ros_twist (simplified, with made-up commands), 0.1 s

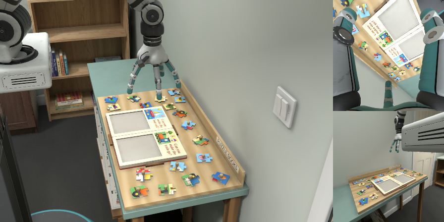R 499 -96 311, 0 0 -100, 0 100 0, 158, tips 0 -90 147, 85 -28 147, 53 73 147, -53 73 147, -85 -28 147. Base. Camera 228 -1215 911, 24 82 -53, 96 -27 1

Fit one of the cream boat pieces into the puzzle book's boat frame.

twist: {linear: {x: 0.000, y: -0.003, z: -0.070}, angular: {x: 0.00, y: 0.00, z: 0.00}}
gripper: {position: 0.158}
thumb: {thumb_x: 0.000, thumb_y: 0.000, thumb_z: 0.000}
index: {index_x: 0.000, index_y: 0.000, index_z: 0.000}
middle: {middle_x: 0.000, middle_y: 0.000, middle_z: 0.000}
ring: {ring_x: 0.000, ring_y: 0.000, ring_z: 0.000}
little: {little_x: 0.000, little_y: 0.000, little_z: 0.000}
cmd_vel: {linear: {x: 0.000, y: 0.000}, angular: {z: 0.00}}
